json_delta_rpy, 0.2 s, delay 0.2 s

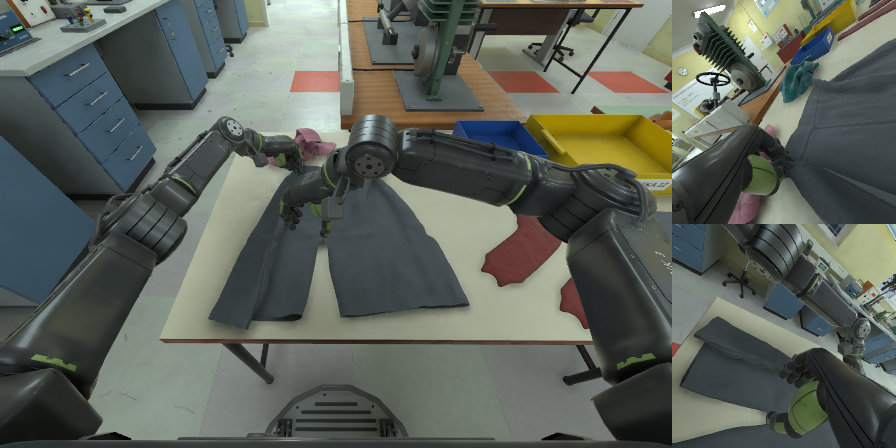R 425 55 120, 0 0 -100, 35 94 0, 50, tips 15 14 125, 21 79 125, 4 79 125, -12 79 122, -28 81 110. L 714 123 30, 16 -19 -97, -62 74 -25, 0, tips 10 -50 119, 22 -57 125, 4 -62 127, -12 -51 122, -27 -53 109. Base. Head 0 50. Camera 101 0 518, 64 0 -77, 0 -100 0

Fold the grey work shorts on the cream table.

{"right": {"position": {"x": -22.8, "y": 22.8, "z": -7.2}, "rotation": {"roll": 0.0, "pitch": -0.1, "yaw": 1.6}}, "left": {"position": {"x": -0.1, "y": 0.3, "z": 0.0}}}
